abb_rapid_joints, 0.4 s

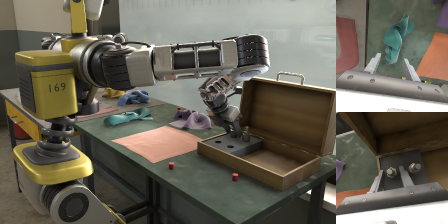R joints 100 46 -124 115 -135 56 -90, 500 -198 820, 58 -1 -82, -1 -100 0, 40. L joints 93 77 -88 120 93 -94 43, 360 324 913, 0 0 -100, -1 -100 0, 60. Torso joints 340. Base. Camera -343 -896 1207, 59 76 -28, 78 -62 -1
T_ROB_R: MoveAbsJ [100.3,46.5,-123.9,115.4,-135.3,56.4,-90.5], vmax, fine, tool0;
T_ROB_R: g_MoveTo 40.3;
T_ROB_L: MoveAbsJ [93.5,76.8,-88.2,120.1,93.3,-93.8,43.0], vmax, fine, tool0;
T_ROB_L: g_MoveTo 59.9;
Set_torso [340.4];
Set_base [0.0,0.0,0.0];

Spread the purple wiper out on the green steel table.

T_ROB_R: MoveAbsJ [104.2,48.6,-122.7,120.1,-131.8,59.7,-91.8], vmax, fine, tool0;
T_ROB_L: MoveAbsJ [92.7,72.1,-87.9,118.0,92.8,-93.7,35.9], vmax, fine, tool0;
Set_base [-0.1,0.0,0.0];
